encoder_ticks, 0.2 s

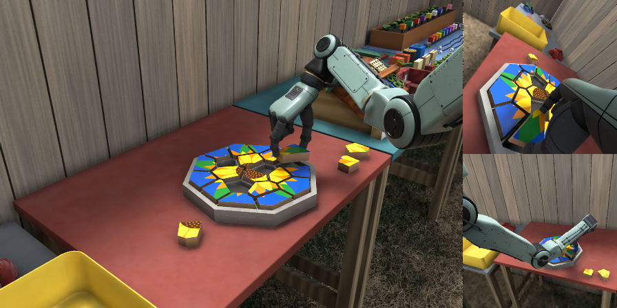R joints 35 33 71 38 -107 -90, 598 -224 88, 0 0 -100, 42 91 0, 41, tips 19 16 149, 20 97 150, 8 54 76, -14 52 67. Torso joints 727. Base. Camera 96 667 606, 54 -70 -47, -79 -61 0
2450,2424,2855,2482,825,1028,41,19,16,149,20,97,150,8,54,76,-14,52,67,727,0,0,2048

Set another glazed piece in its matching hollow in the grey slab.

2451,2423,2842,2479,836,1019,26,21,35,147,22,79,148,8,54,76,-14,52,67,728,0,0,2048
